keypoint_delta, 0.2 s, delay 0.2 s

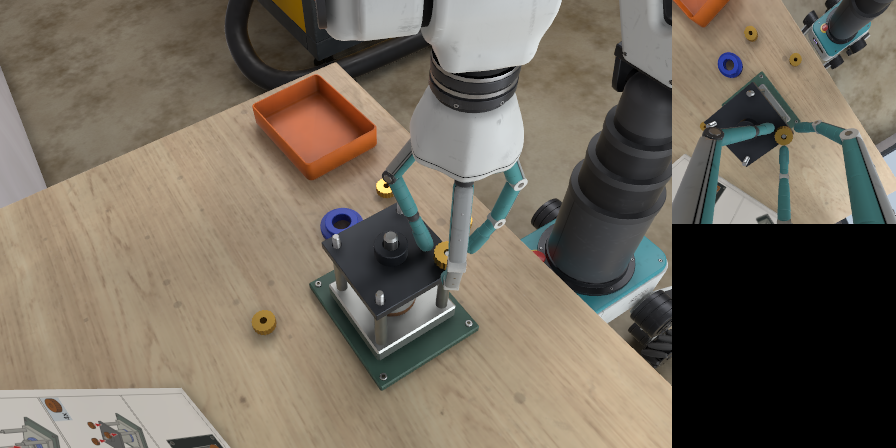R 74 467 321, 0 100 0, 81 0 -59, 35, tips 0 -24 199, 21 12 199, -21 12 199. Camera 594, -6 79 61, 100 8 0

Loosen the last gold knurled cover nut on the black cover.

R500500499526500520473500482t500500500i500500500m500500500
